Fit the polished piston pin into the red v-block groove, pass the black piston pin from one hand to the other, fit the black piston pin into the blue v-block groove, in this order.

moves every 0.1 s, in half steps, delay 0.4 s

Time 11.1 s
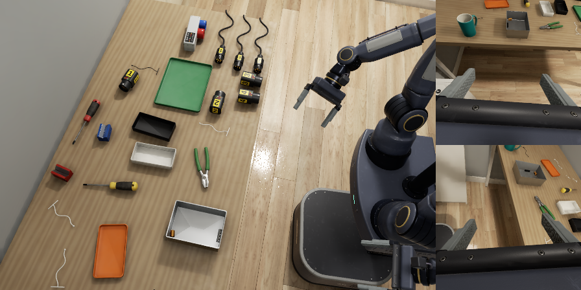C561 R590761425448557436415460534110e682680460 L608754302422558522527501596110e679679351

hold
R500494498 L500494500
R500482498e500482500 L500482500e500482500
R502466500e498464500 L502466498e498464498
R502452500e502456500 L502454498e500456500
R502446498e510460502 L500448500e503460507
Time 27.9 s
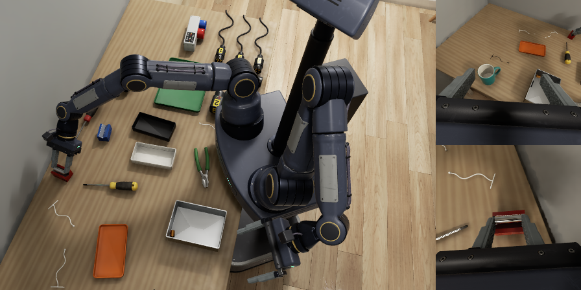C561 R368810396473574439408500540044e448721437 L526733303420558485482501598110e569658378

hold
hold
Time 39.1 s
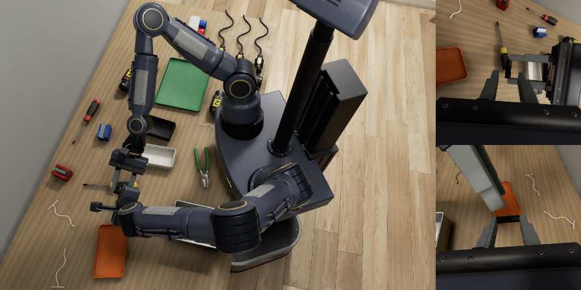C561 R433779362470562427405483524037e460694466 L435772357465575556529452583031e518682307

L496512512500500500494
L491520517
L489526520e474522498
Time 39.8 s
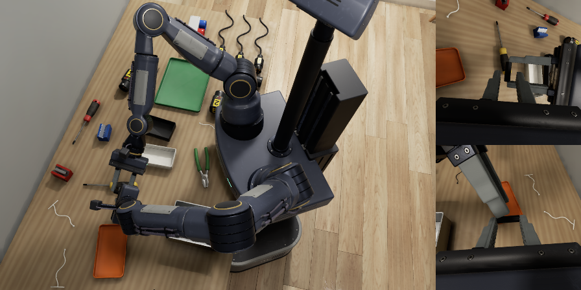C561 R433779362470562427405483524037e460694466 L434775359465575556529452583025e516684308

hold
L502500500
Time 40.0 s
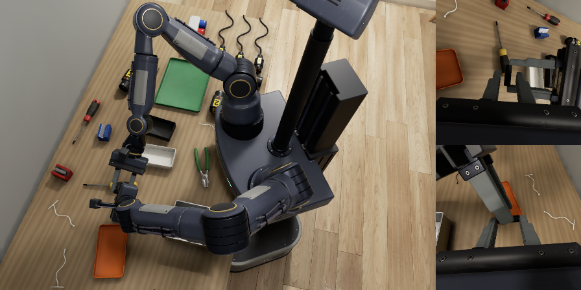C561 R433779362470562427405483524037e460694466 L433777361465575556529452583025e513686307

L502500500500500500475
hold
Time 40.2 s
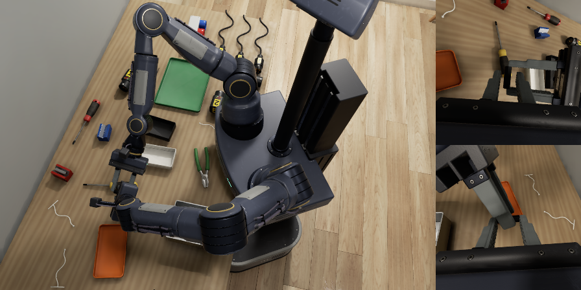C561 R433779362470562427405483524037e460694466 L432778362465575556530453583025e512687307

hold
hold
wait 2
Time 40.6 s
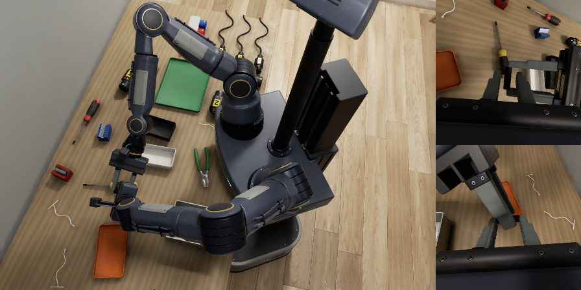C561 R433779362470562427405483524037e460694466 L432779362465575556530452583025e512687308

hold
hold
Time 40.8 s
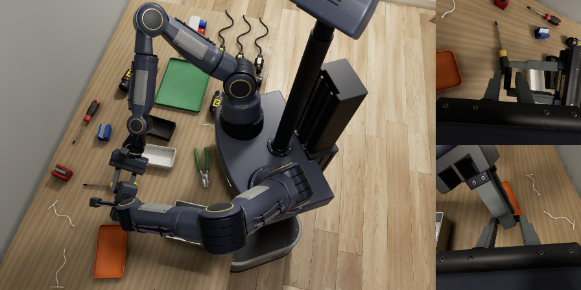C561 R433779362470562427405483524037e460694466 L432779362465575556530452583016e512687308

R502498500500500500527
hold
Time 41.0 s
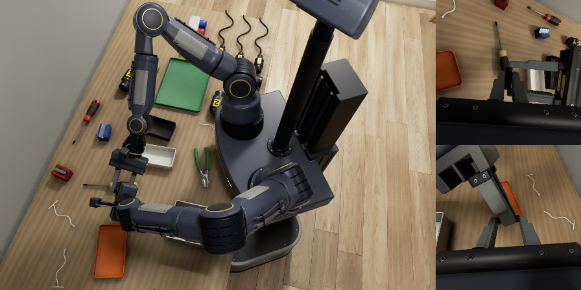C561 R433779362470562427405483524037e460694466 L432779362465575556530452583011e512687308

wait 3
R502500500
hold
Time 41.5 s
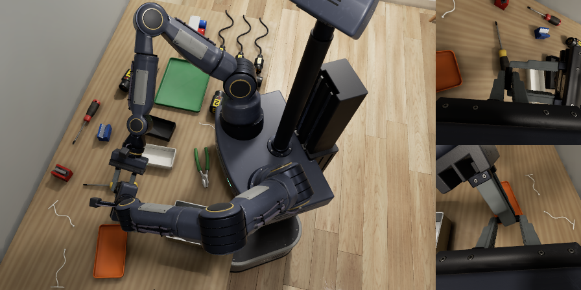C561 R433779362470562427405483524037e460694466 L432779362465575556530452583011e512687308

hold
hold
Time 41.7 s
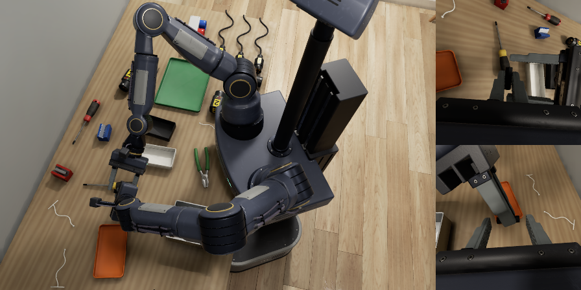C561 R433779362470562427405483524064e460694466 L432779362465575556530452583011e512687308

hold
R506490511 L504494499
R512478526 L507490495
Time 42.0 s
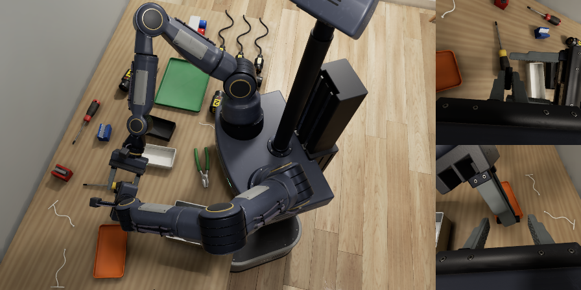C561 R433779362470562427405483524064e460694466 L432779362465575556530452583011e512687308

R513460547 L512478488
R507444568 L514468486500502502500
R495438580 L503470521497506506500
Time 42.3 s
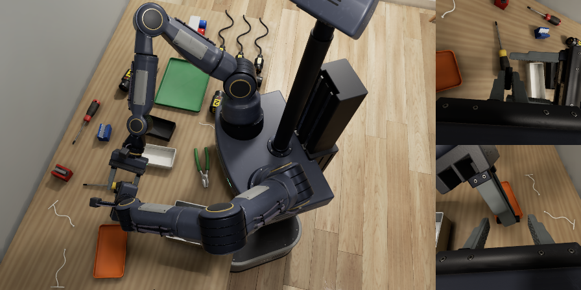C561 R433779363470562427405483524064e460694466 L432779362465575556530452583011e512687308

R479440584 L486482561492510511500
R464442583 L476500577487516516500
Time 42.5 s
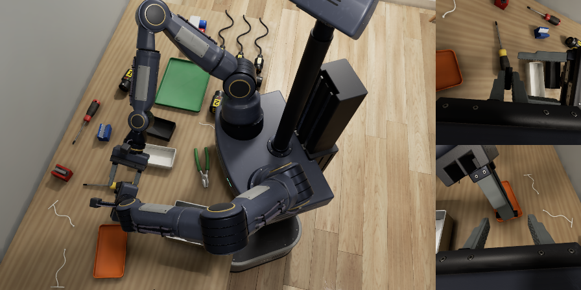C561 R434776366470562427405483524064e462692468 L433777361465575556530452583011e513687307

R456442584 L474510575484520522500
R453446580 L478512563484522526500
